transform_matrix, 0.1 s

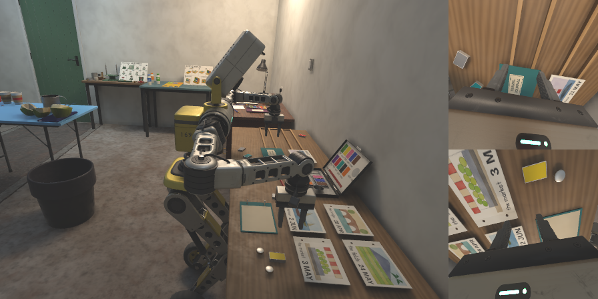R 333 -407 74, 1 0 -100, -100 0 -1, 53. L 337 402 97, 1 0 -100, 100 4 1, 60. Base. Camera 164 -1102 596, -7 92 -38, 100 9 4
right matrix: -0.001 -1.000 0.006 0.333 -1.000 0.001 0.004 -0.407 -0.004 -0.006 -1.000 0.074; gripper: 0.053
left matrix: -0.036 0.999 0.005 0.337 0.999 0.036 0.000 0.402 0.000 0.005 -1.000 0.097; gripper: 0.060
base: 0.000 0.000 0.000

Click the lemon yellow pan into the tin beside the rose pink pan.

right matrix: -0.008 -1.000 0.000 0.309 -1.000 0.008 -0.001 -0.453 0.001 0.000 -1.000 0.070
left matrix: -0.036 0.999 0.006 0.337 0.999 0.036 0.000 0.402 0.000 0.006 -1.000 0.097
